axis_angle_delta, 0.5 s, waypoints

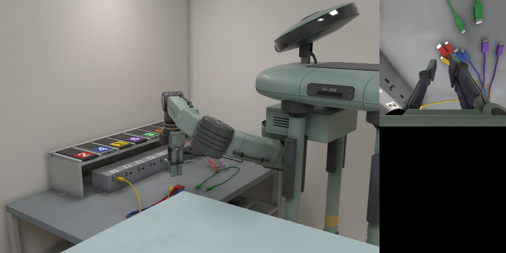R 555 175 73, 0 0 -100, -96 28 0, 25. Base. Camera -461 1153 570, 67 -70 -23, -73 -69 -2

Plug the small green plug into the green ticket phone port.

position: -5.2 -6.9 -1.8; rotation: -0.01 0.01 1.00 32.0
base: 0.0 0.0 0.0
